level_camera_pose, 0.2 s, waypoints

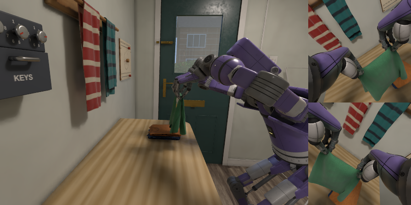R 154 152 984, -17 98 -6, -98 -17 -5, 0, tips 13 43 122, 22 56 125, 5 59 126, -12 52 122. L 148 152 853, -15 98 14, 97 17 -19, 0, tips 17 -42 123, 16 -58 126, 4 -55 124, -13 -50 122. Base. Camera 449, 0 21 98, 100 -2 0
R539538496483598494402483495000t500500500i500500500m500500500r500500500 L537538463485598514597517481000t500500500i500500500m500500500r500500500 B500500500

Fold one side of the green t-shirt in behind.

Rt506523489i498485493m500491495r500502500 L537538463484598514597518482000t501476489i504520492m500507497 B456563500
